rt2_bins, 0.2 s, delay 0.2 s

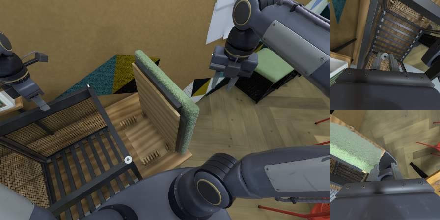R 290 -328 526, 3 0 -100, -64 -77 -2, 36. L 500 248 455, -3 5 -100, -87 -49 1, 23. Base. Camera 39 -28 881, 53 -22 -82, -38 -92 0

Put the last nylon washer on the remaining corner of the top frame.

0 128 128 128 128 128 128 172 151 97 126 128 128 125 216 128 128 128
